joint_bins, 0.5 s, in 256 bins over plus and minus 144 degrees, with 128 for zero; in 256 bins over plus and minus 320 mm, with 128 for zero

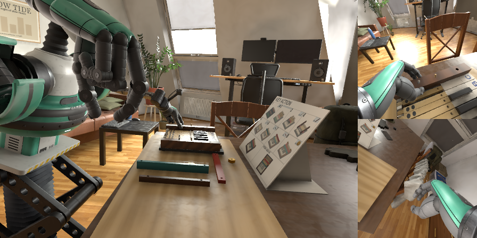R joints 140 97 -89 123 -90 90 -153, 421 -382 302, 1 0 -100, 100 -1 1, 21, tips 15 29 125, 24 65 126, 7 65 126, -10 40 66, -21 39 60. L joints 125 115 -124 131 25 -82 130, 407 535 73, 50 9 -86, 10 -99 -5, 24, tips 16 -27 124, 24 -66 125, 6 -66 125, -10 -43 56, -22 -42 51. Torso joints 163. Base. Camera 545 -659 352, -12 97 -20, 99 14 5

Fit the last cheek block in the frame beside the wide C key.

128 128 128 128 128 128 128 56 128 128 128 128 128 128 128 128 128 128 128 128 128 128 128 128 128 127 128 127 128 129 25 127 137 133 129 123 130 128 124 130 128 128 128 128 128 128 128 128 128 128
